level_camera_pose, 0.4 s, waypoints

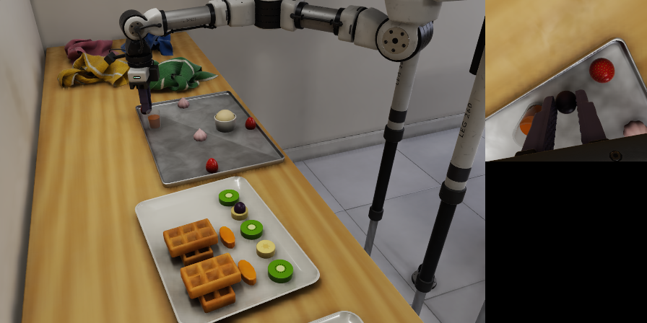R -278 532 1106, 0 100 0, -1 0 100, 23. Base. Camera 583, -1 55 84, 100 2 0
R430633526500600500499500600023 B500500500

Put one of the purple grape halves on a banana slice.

R434622520500600500499500600023
